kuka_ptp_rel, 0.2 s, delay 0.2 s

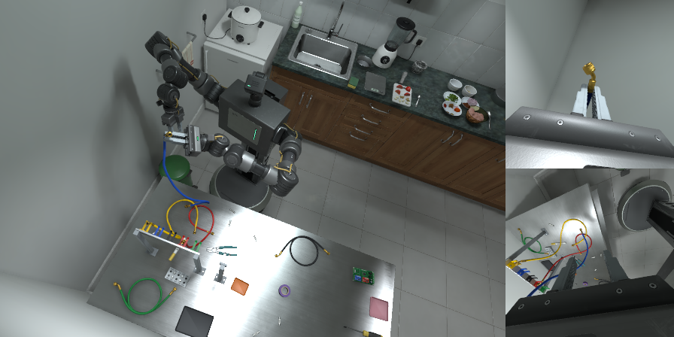R joints 154 36 -115 115 -63 44 77, 437 -198 456, 18 24 -95, -97 -14 -22, 50. L joints 115 21 -81 97 -1 -38 112, 606 -46 740, 66 -61 45, -72 -67 15, 10. Torso joints 733. Base. Camera 971 449 1575, -46 -19 -87, -56 82 12

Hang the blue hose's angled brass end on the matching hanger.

R: PTP_REL {A1 -0.05, A2 0.06, A3 0.05, A4 0.22, A5 0.07, A6 -0.14, A7 0.17}
L: PTP_REL {A1 -4.00, A2 -3.68, A3 -2.67, A4 -0.73, A5 5.09, A6 -4.31, A7 -1.65}
L: GRIP(0.2)
SET_torso({t1 1.0})
